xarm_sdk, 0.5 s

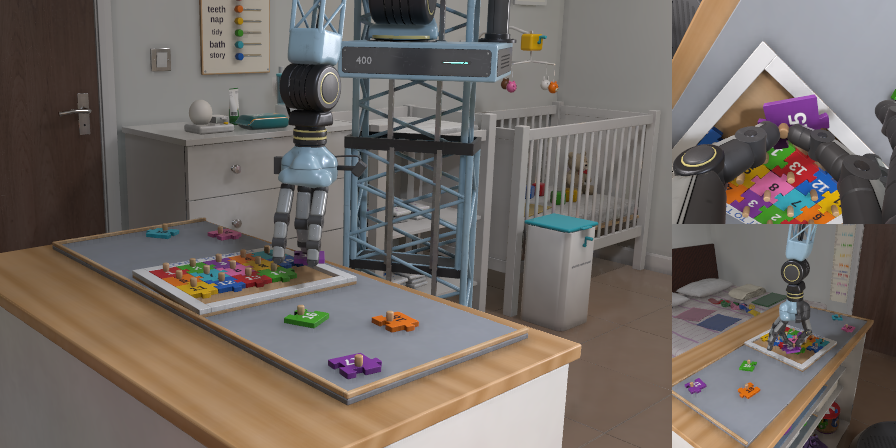R 596 -35 94, 0 0 -100, 100 10 0, 6, tips 0 -16 176, 30 95 176, 0 13 178, -30 95 176. Base. Camera 1973 451 480, -93 -29 -24, -30 95 1
arm.set_servo_cartesian([595.8, -35.2, 94.2, 179.8, 0.2, 95.7])
arm.set_gripper_position(35)
arm.move_thumb(0.0, -16.3, 175.5)
arm.move_index(30.3, 94.6, 176.1)
arm.move_middle(0.0, 13.3, 177.6)
arm.move_ring(-30.3, 94.8, 175.8)
base.move(0.0, 0.0, 0.0)

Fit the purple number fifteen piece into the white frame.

arm.set_servo_cartesian([532.7, -78.1, 72.0, 180.2, -0.3, 130.1])
arm.set_gripper_position(0)
arm.move_thumb(0.0, -8.8, 172.9)
arm.move_index(30.3, 94.2, 176.2)
arm.move_middle(0.0, 2.8, 173.7)
arm.move_ring(-30.3, 94.7, 175.7)
base.move(0.1, 0.0, 0.0)
